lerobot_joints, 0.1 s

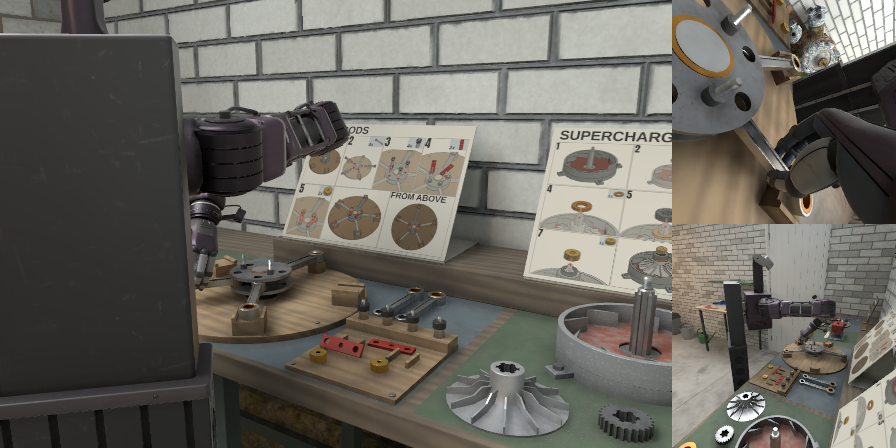R joints 98 38 -119 109 130 -76 -141, 336 -94 51, -5 32 -95, -99 -16 0, 11, tips 13 28 105, 20 51 105, 5 51 105, -9 36 47, -18 35 43. Torso joints 633. Base. Camera -714 -168 384, 96 -18 -22, -18 -98 -1
{"j1.pos": 97.5, "j2.pos": 38.1, "j3.pos": -118.7, "j4.pos": 108.7, "j5.pos": 129.9, "j6.pos": -75.8, "j7.pos": -140.8, "grip.pos": 13, "thumb_x.pos": 13.2, "thumb_y.pos": 27.7, "thumb_z.pos": 104.6, "index_x.pos": 19.6, "index_y.pos": 51.1, "index_z.pos": 105.3, "middle_x.pos": 5.3, "middle_y.pos": 51.1, "middle_z.pos": 104.8, "ring_x.pos": -8.8, "ring_y.pos": 35.7, "ring_z.pos": 47.3, "little_x.pos": -18.4, "little_y.pos": 35.1, "little_z.pos": 43.1, "t1.pos": 633.1, "forward.pos": 0.0, "left.pos": 0.0, "turn_left.pos": 0.0}

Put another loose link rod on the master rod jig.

{"j1.pos": 97.6, "j2.pos": 38.1, "j3.pos": -118.7, "j4.pos": 108.7, "j5.pos": 130.0, "j6.pos": -75.8, "j7.pos": -140.8, "grip.pos": 18, "thumb_x.pos": 13.2, "thumb_y.pos": 24.7, "thumb_z.pos": 104.6, "index_x.pos": 20.6, "index_y.pos": 54.1, "index_z.pos": 105.3, "middle_x.pos": 5.3, "middle_y.pos": 54.0, "middle_z.pos": 104.8, "ring_x.pos": -9.0, "ring_y.pos": 35.9, "ring_z.pos": 47.2, "little_x.pos": -18.1, "little_y.pos": 35.2, "little_z.pos": 43.1, "t1.pos": 633.2, "forward.pos": -0.2, "left.pos": -0.1, "turn_left.pos": 0.0}
